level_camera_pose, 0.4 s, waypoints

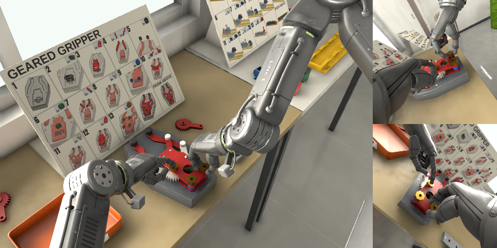R 49 625 461, 2 100 -1, -79 2 61, 15, tips 15 26 104, 20 53 104, 5 54 105, -8 34 52, -18 33 47. L -54 635 427, 32 94 9, -40 22 -89, 0, tips 27 -65 79, 24 -92 102, 4 -33 53, -8 -32 49, -19 -32 46. Base. Camera 701, 1 72 69, 100 -1 0
R512656365502600499421502561015t500500500i500500500m500500500r500500500l500500500 L487659357532594509460522411000t500500500i500500500m500500500r500500500l500500500 B500500500

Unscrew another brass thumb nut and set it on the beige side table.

R513656366501600500406501466000t498509497i499498500m500495498r500500497l500501497 L487660357532594508460521411000i497508503l500500501
